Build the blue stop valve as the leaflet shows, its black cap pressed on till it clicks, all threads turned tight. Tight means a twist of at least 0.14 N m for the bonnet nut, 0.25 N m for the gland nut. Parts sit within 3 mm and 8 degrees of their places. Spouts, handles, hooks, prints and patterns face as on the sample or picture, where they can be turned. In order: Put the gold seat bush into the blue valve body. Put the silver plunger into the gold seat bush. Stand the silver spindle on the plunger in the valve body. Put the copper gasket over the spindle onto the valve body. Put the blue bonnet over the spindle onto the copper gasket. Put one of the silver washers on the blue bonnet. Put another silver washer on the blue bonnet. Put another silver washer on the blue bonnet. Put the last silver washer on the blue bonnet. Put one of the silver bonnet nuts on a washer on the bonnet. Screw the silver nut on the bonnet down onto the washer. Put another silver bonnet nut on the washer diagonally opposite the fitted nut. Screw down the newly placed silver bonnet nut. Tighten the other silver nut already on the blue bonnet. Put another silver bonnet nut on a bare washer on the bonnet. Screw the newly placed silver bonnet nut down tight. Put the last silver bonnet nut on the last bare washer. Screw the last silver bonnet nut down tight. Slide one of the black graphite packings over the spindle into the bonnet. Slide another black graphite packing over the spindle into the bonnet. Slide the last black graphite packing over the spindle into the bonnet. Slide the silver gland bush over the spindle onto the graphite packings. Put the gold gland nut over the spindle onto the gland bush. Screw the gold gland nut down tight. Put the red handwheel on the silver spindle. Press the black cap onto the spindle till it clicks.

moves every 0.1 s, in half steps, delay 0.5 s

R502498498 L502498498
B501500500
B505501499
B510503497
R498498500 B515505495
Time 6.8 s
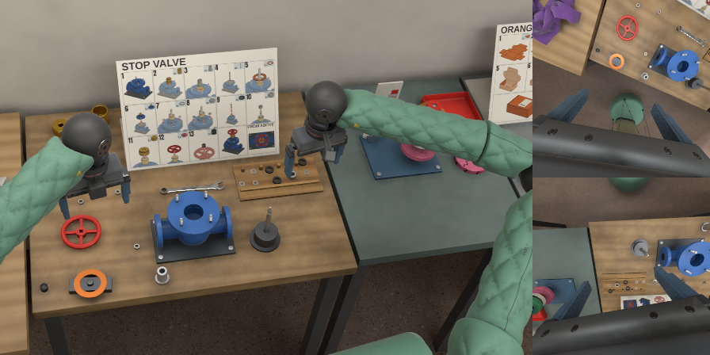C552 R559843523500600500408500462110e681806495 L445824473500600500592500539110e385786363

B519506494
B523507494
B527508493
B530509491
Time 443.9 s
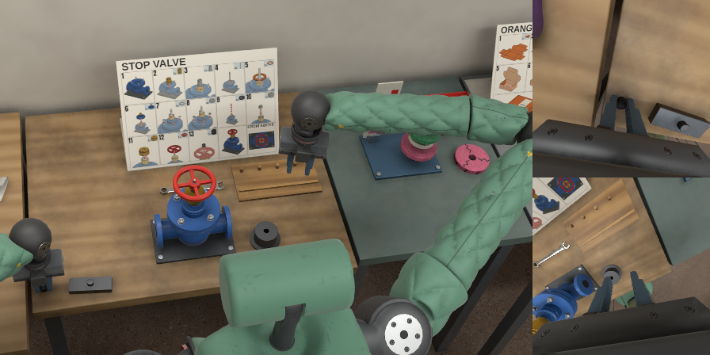C552 R554863535500600500600500491033e677793512 L407913475500600500598500522017e341830370

L560412527
L575416533
L587422537
L596428542
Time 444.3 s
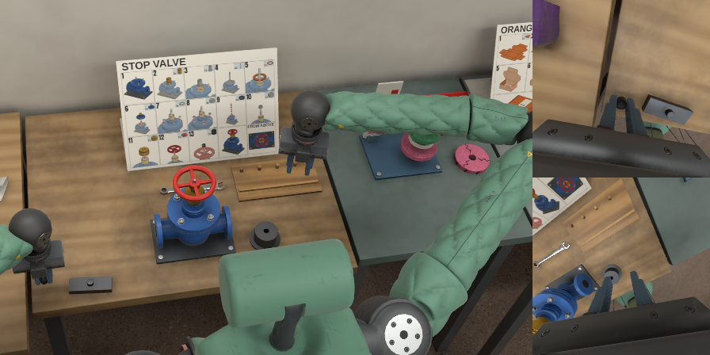C552 R554863535500600500600500491033e678793512 L409900476500600500598500522017e341827372

L605432547e527438634
L611432550e536434639
L614430552e546432637
L613432550e553438632
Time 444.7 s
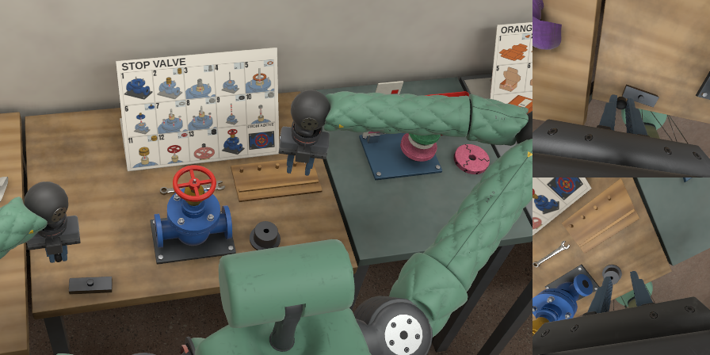C552 R554863535500600500600500491033e677793512 L422883482500600500598500522017e342818388

L609434548e560440623
L609432548e568440620
L607434549e571446614
L603438545e574452603
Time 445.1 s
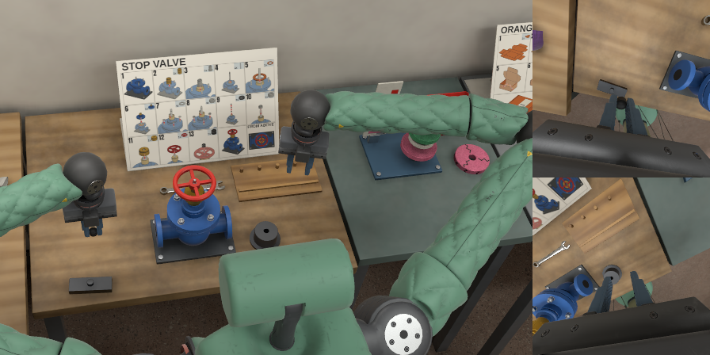C552 R554863535500600500600500491033e677793512 L446867494499600500598501522017e349805415

L594448540e570460590
L585454537e567466580
L571464531e557476565
L556476525e547486552
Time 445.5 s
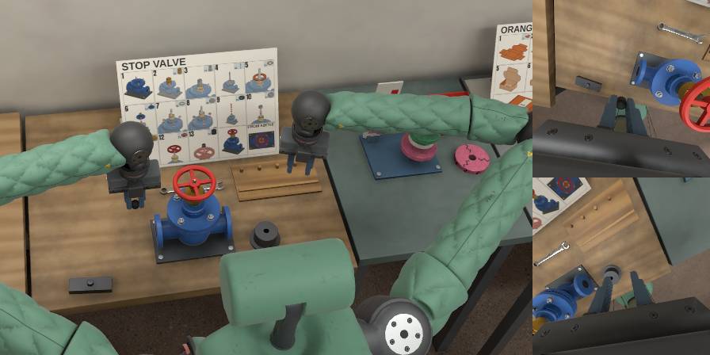C552 R555863535500600500600500491033e678793512 L466855503499600500598501522017e362791438

L539496517e533498540
L525510509
L510520503
L504520499
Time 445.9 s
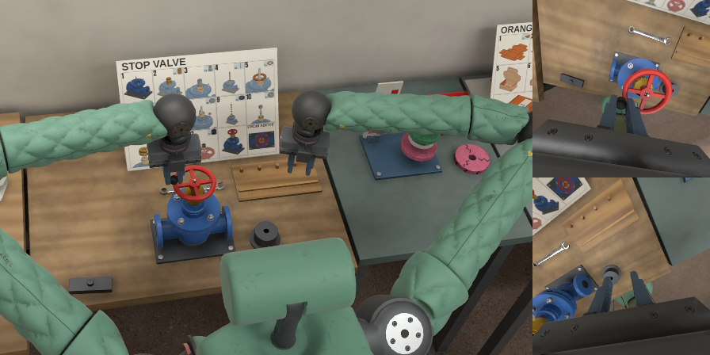C552 R555863536500600500600500491033e678793512 L485845512499600500598501522017e376783454

L500512498
hold
hold
hold
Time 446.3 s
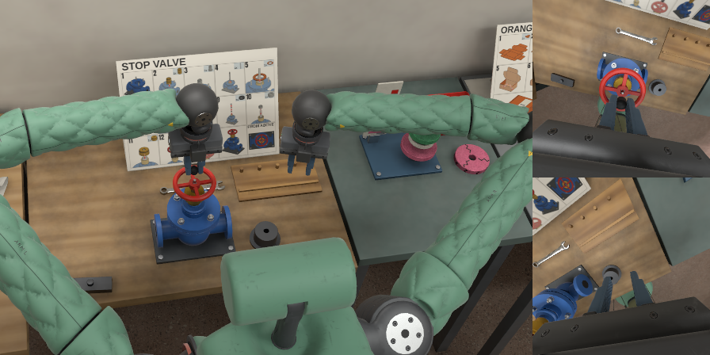C552 R555863535500600500600500491033e677793512 L493846516500600500598500522017e380782460

hold
L496498497
hold
L496498497
L498498496
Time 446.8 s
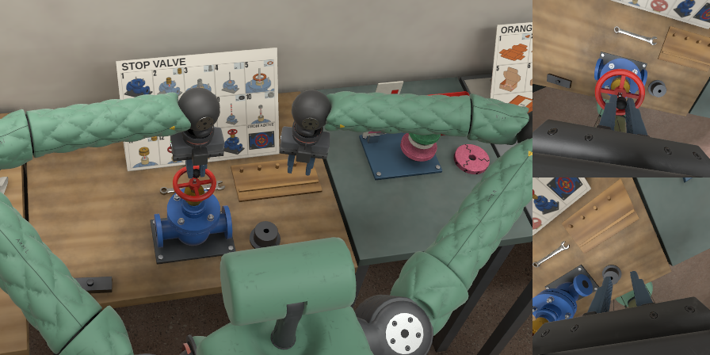C552 R555863535500600500600500491033e678793512 L493848516500600500598500522017e381783461

hold
hold
hold
hold
hold
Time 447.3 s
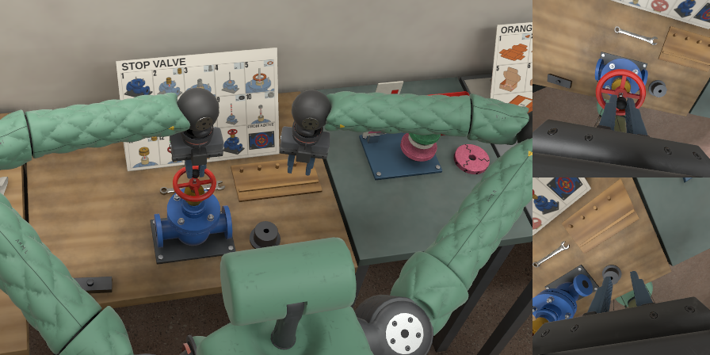C552 R555863535500600500600500491033e678793512 L493848516500600500598500522017e380783460

L499500496
L499504496
L498506496
L498508496
L499508496
L499508496
L499506496
L498506498
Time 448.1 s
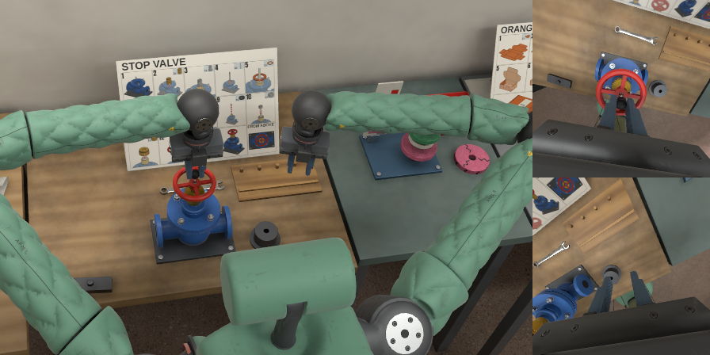C552 R555863535500600500600500491033e678793512 L493849516500600500598500522017e380784460

L498508498
L498508498
L499508496
L499508496
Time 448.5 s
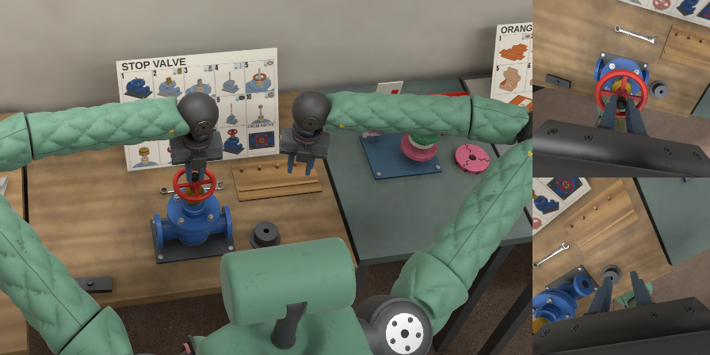C552 R555863535500600500600500491033e678793512 L493851516500600500598500522017e380785461

L499506496
hold
hold
L500506498e503504506
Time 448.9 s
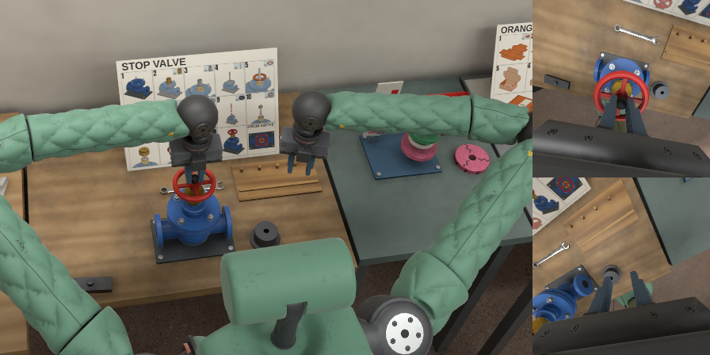C552 R555863535500600500600500491033e678793512 L492853516500600500598500522017e380786461

L500510498
L498514496
L498518496
L498522498
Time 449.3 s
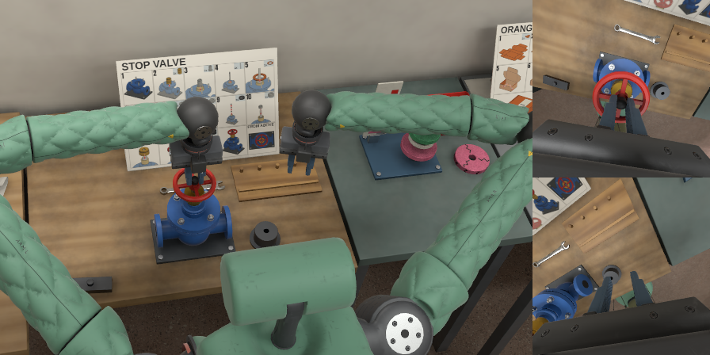C552 R555863535500600500600500491033e678793512 L493854516500600501598500522017e379787461

L498524496
L498524496
hold
hold
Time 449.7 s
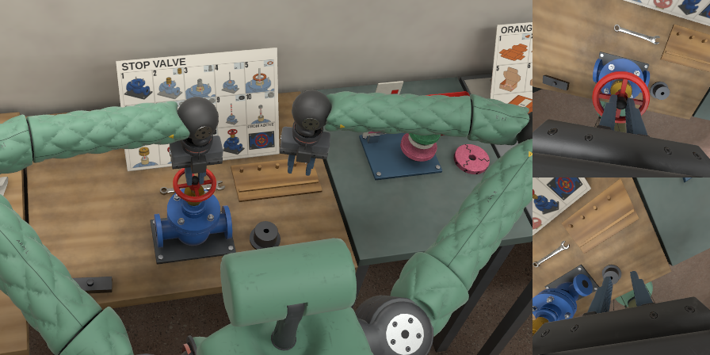C552 R555863535500600500600500491033e677793512 L493854516500600501598500522017e380786461

L498518496
L498512496
L498506496
L498502496
L499500494
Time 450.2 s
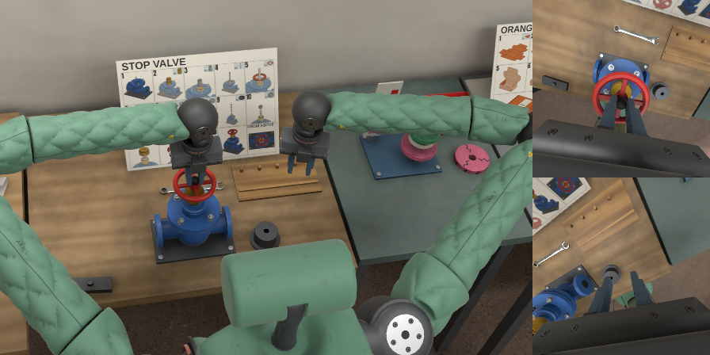C552 R555863535500600500600500491033e677793512 L493854516500600501598500522017e380786461

L499500494
hold
hold
L498500496498500500514
hold
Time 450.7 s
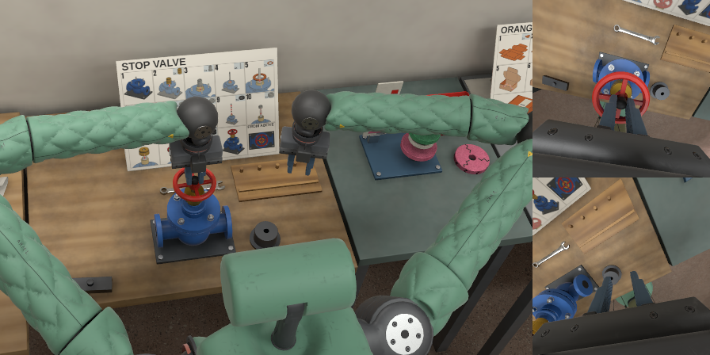C552 R555863536500600500600500491033e677793512 L493854516500600500598500522017e380786461

hold
hold
hold
hold
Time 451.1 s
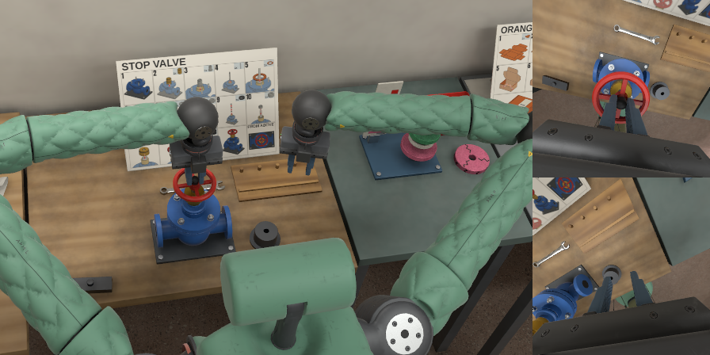C552 R555863535500600500600500491033e678793512 L493854516500600501598500522019e380786461

L500480498
L498460496
L485430492e493474479
L466414486e483470462
L435422478e460486441
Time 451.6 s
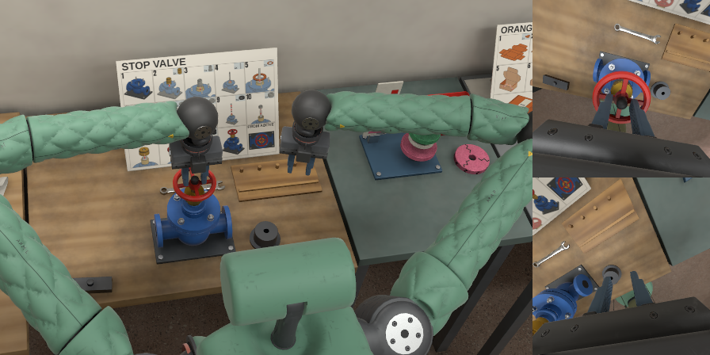C552 R555863535500600500600500491033e678793512 L492854516500600500598500522031e380786461

L410444471e442508427
L399460469e437520421
L414472473e449520434
L439482480e466516454
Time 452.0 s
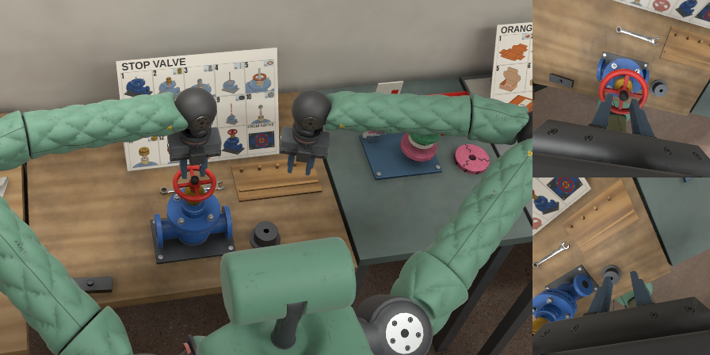C552 R555863536500600500600500491033e678793512 L490842515500600500598500522031e378781456

L462488487
L483494492
hold
hold
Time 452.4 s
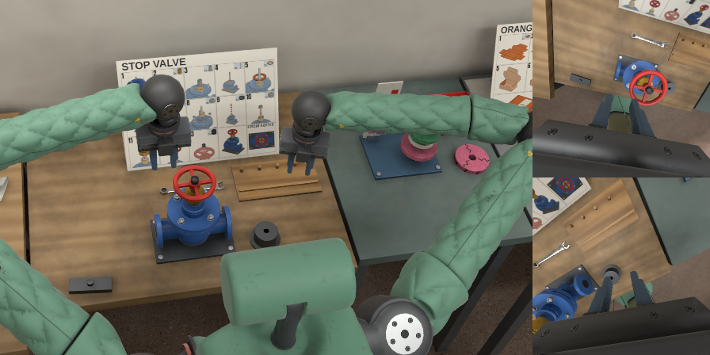C552 R554863535500600500600500491033e678793512 L471833509500600500598500522031e366783440

hold
hold
hold
hold
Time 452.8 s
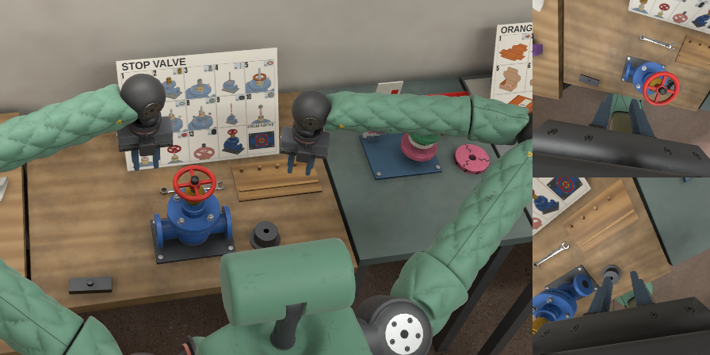C552 R555863536500600500600500491033e678793512 L466832508500600500598500522031e363784435

hold
hold
L502498498
hold
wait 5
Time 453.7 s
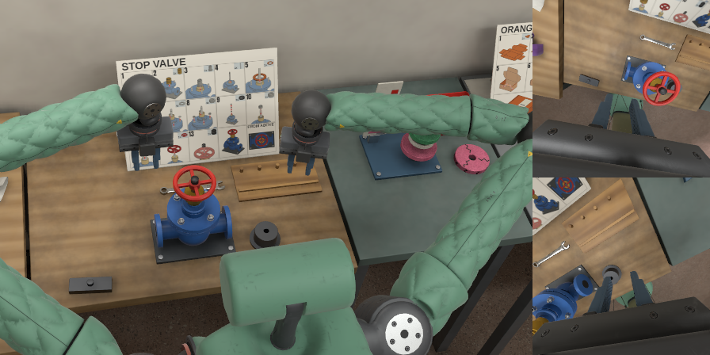C552 R555863535500600500600500491033e678793512 L467832508500600500598500522031e364784436

hold
hold
hold
hold
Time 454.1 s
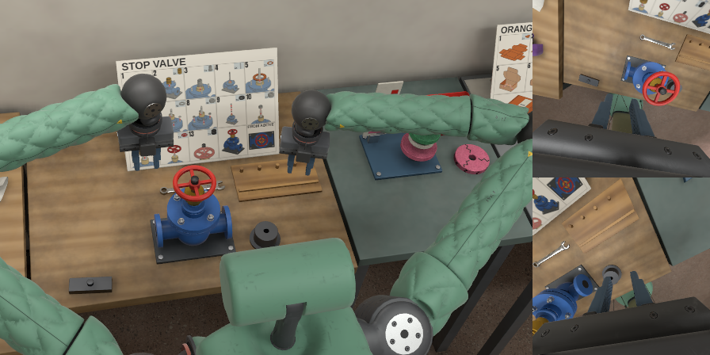C552 R555863535500600500600500491033e678793512 L466832508500600500598500522031e364784436

hold
hold
hold
hold
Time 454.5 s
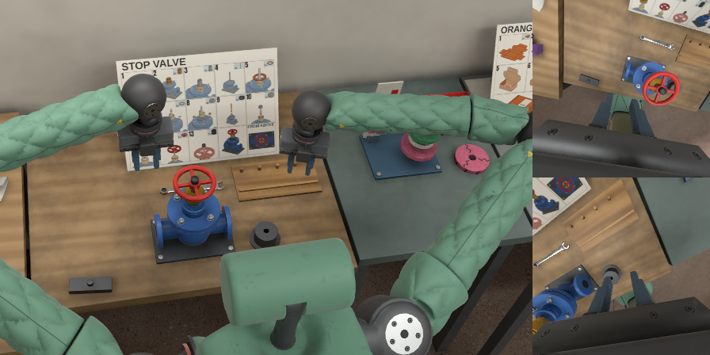C552 R555863535500600500600500491033e678793512 L466832508500600500598500522031e364784436

done
